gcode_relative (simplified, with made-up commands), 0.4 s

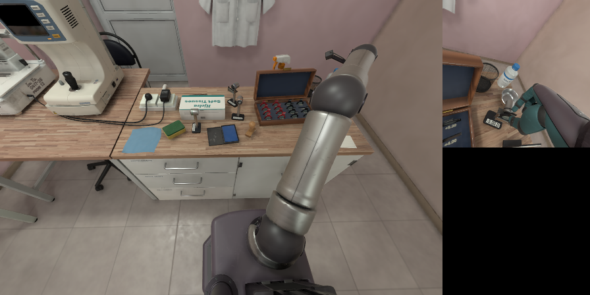R 657 -430 148, 8 -4 -100, 71 -70 8, 2, tips 15 35 125, 16 59 126, 7 43 74, -10 40 66, -21 39 60. Base. Head -3 54. Camera 15 148 606, 58 -3 -81, -5 -100 0

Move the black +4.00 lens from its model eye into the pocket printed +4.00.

G91 G1 X-0.4 Y0.2 Z-1.5 A0.0 B0.0 C0.0 S1.4
